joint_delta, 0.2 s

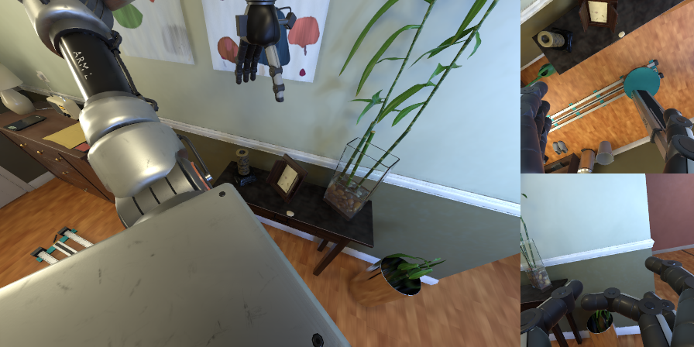R joints 27 70 -65 53 27 70 145, 585 -631 1079, 79 61 3, 61 -78 -13, 3, tips 0 -37 145, 23 51 147, 0 -17 119, -23 51 147. L joints 13 123 6 104 -53 100 -75, 355 449 1409, 0 0 -100, 0 -100 0, 126, tips 0 76 145, 23 -74 147, 0 -74 147, -23 -74 147. Torso joints 842. Base. Head 56 47. Camera 96 67 1572, 38 57 -73, 83 -56 0

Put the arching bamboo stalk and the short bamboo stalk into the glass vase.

R498502501505502497498501i500500500m500500501r500500500 L500501500500500501500500 B516477570
